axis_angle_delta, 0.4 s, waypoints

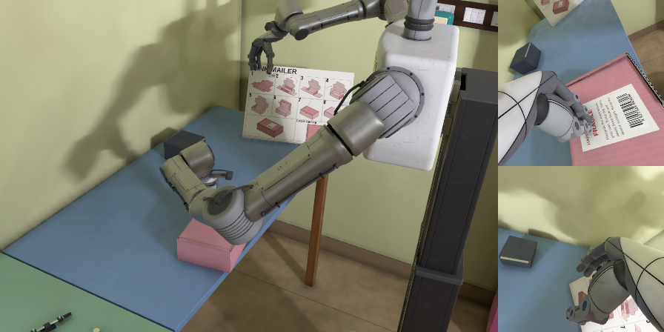R 577 -492 349, -4 17 -98, 85 -52 -12, 61, tips 12 12 134, 25 89 135, 7 90 136, -11 90 131. L 547 46 91, -3 15 -99, -22 96 15, 0, tips 17 -41 135, 24 -51 134, 6 -52 134, -11 -56 131. Base. Camera 9 1306 1051, 27 -82 -51, -94 -33 3

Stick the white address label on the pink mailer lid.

right position: -2.8 -9.1 1.1; rotation: 0.21 0.36 -0.91 17.0; gripper: 6.1; thumb: 0.0 0.0 0.0; index: 0.0 0.0 0.0; middle: 0.0 0.0 0.0; ring: 0.0 0.1 0.0
left position: 0.0 0.3 -1.0; rotation: -0.13 -0.46 0.88 0.8; gripper: 0.0; thumb: 0.3 -2.7 -1.2; index: -0.3 1.0 -0.4; middle: 0.0 0.5 -0.2
base: 0.0 0.0 0.0
